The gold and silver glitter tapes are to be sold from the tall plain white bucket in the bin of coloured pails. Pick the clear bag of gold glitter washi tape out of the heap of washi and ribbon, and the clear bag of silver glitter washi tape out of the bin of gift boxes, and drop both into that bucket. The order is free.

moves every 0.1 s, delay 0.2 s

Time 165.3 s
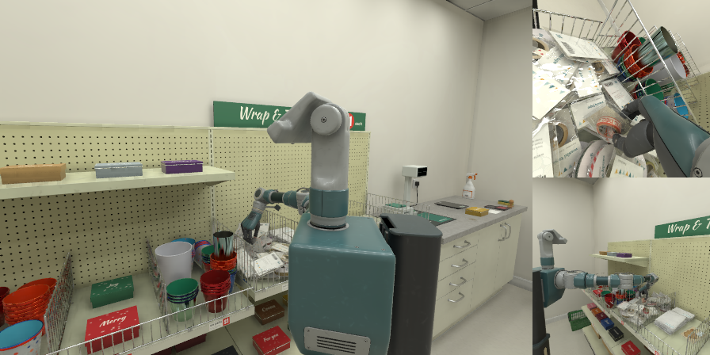C508 R485618551501598521440518422013t515534623i524561625m507562625r490541562l479540556e545556498

hold
hold
hold
hold
hold
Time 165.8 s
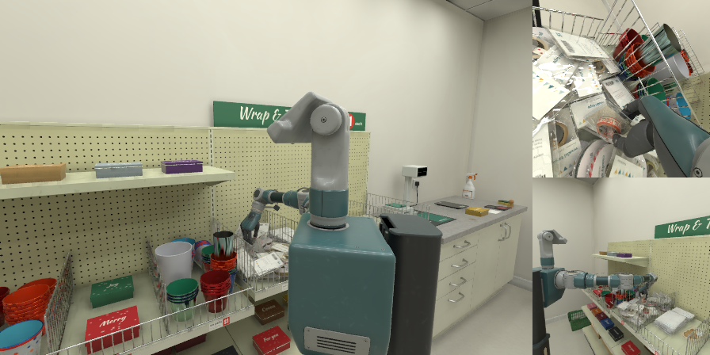C508 R484618551503597523441520422013t515534623i524561625m507562625r490541562l479540556e545556498

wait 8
Ri500499500
Rt500499500i500501500m500501500r500500501l500500501
Rt500494501i500504501m500504501r500500502l500500502
Rt500493501i500506501m500506501r500501503
Rm500505500r500500502l500500502
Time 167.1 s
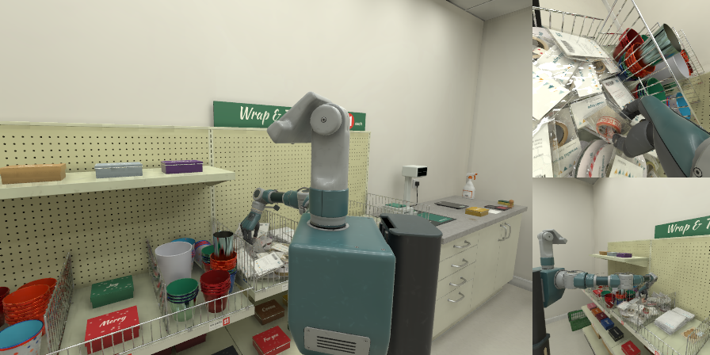C508 R484618551503597523441520422014t515533624i524562625m507562625r490541562l478540557e545556498

Rr500500502
hold
hold
Rt500497500i500503500m500502500l501499501
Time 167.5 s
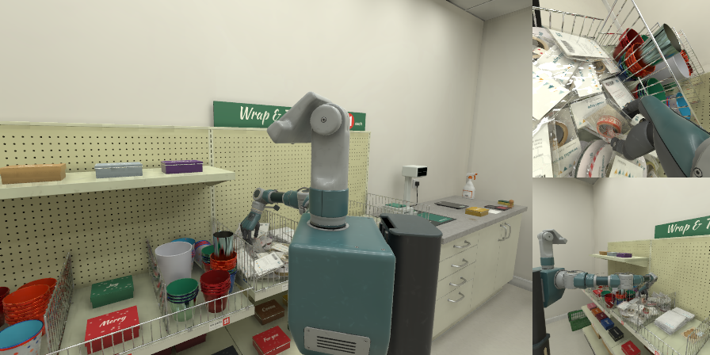C508 R484618551503597523441520422025t515527624i524567626m507568625r490541565l478540559e545556498

hold
hold
hold
hold
